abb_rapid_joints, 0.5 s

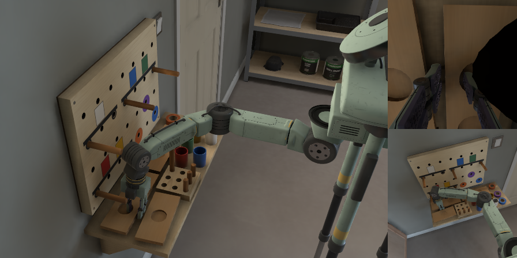R joints 8 89 -85 75 83 -93 -24, 784 299 33, 9 0 -100, 100 0 9, 33. Torso joints 571. Base. Camera 311 1156 1100, 24 -76 -60, -95 -31 2
MoveAbsJ [8.0,89.5,-85.0,74.6,83.5,-92.9,-24.0], vmax, fine, tool0;
g_MoveTo 32.5;
Set_torso [571.3];
Set_base [0.0,0.0,0.0];

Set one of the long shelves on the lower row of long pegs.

MoveAbsJ [8.0,89.5,-85.0,74.7,83.5,-92.9,-23.9], vmax, fine, tool0;
g_MoveTo 0.0;
